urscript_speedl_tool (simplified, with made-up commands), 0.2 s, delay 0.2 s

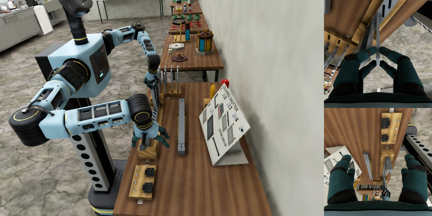R -87 552 545, 3 95 31, -100 0 9, 112, tips 19 -66 131, 19 66 131, -19 66 131, -19 -66 131. L -124 666 1188, -17 94 29, -84 1 -55, 2, tips 19 9 131, 19 -9 130, -19 -9 131, -19 10 131. Base. Camera 892, -4 59 81, 100 8 0

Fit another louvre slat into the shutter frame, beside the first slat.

right: speedl(in_tool([0.003, -0.003, 0.001, 0.00, 0.00, 0.00]), a=5)
right: rq_move(0)
right: set_thumb([0.000, 0.000, 0.000])
right: set_index([0.000, 0.000, 0.000])
right: set_middle([0.000, 0.000, 0.000])
right: set_ring([0.000, 0.000, 0.000])
left: speedl(in_tool([0.003, 0.000, -0.001, 0.00, 0.00, 0.00]), a=5)
left: rq_move(255)
left: set_thumb([0.000, 0.000, 0.000])
left: set_index([0.000, 0.000, 0.000])
left: set_middle([0.000, 0.000, 0.000])
left: set_ring([0.000, 0.000, 0.000])
set_base([0.000, 0.000, 0.00])
